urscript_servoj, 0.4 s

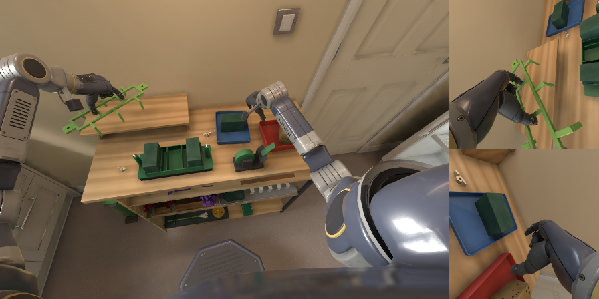R joints 44 44 -55 78 21 -64 -9, 618 -315 124, 9 -33 -94, 96 27 0, 56, tips 15 -1 124, 15 95 125, 6 44 74, -10 41 66, -21 39 59. L joints 35 71 -55 60 69 -70 -50, 677 240 259, 26 18 -95, -55 84 0, 60, tips 15 3 125, 15 -98 125, 7 -45 63, -10 -43 56, -22 -42 51. Torso joints 645. Base. Head -16 56. Camera 103 -20 694, 53 -15 -83, -27 -96 0
servoj([0.7737, 0.7594, -0.9671, 1.3619, 0.3683, -1.1252, -0.1637]) # right
rq_move(107) # right
set_thumb([0.015, -0.001, 0.124]) # right
set_index([0.015, 0.095, 0.125]) # right
set_middle([0.006, 0.044, 0.074]) # right
set_ring([-0.010, 0.041, 0.066]) # right
set_little([-0.021, 0.039, 0.059]) # right
servoj([0.6173, 1.2410, -0.9539, 1.0520, 1.1994, -1.2265, -0.8774]) # left
rq_move(96) # left
set_thumb([0.015, 0.003, 0.125]) # left
set_index([0.015, -0.098, 0.125]) # left
set_middle([0.007, -0.045, 0.063]) # left
set_ring([-0.010, -0.043, 0.056]) # left
set_little([-0.022, -0.042, 0.051]) # left
set_torso([0.645])
set_base([0.000, 0.000, 0.0000])
set_head([-0.2786, 0.9786])

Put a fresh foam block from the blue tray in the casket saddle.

servoj([0.3735, 0.8921, -0.9144, 1.1085, 0.0669, -1.3115, 0.4753]) # right
set_ring([-0.010, 0.041, 0.065]) # right
set_little([-0.021, 0.039, 0.060]) # right
servoj([0.6187, 1.2407, -0.9535, 1.0547, 1.1997, -1.2275, -0.8764]) # left
rq_move(136) # left
set_thumb([0.016, -0.016, 0.126]) # left
set_index([0.016, -0.079, 0.127]) # left
set_middle([0.007, -0.044, 0.063]) # left
set_ring([-0.011, -0.043, 0.055]) # left
set_little([-0.021, -0.041, 0.051]) # left
set_base([0.000, 0.000, 0.0001])
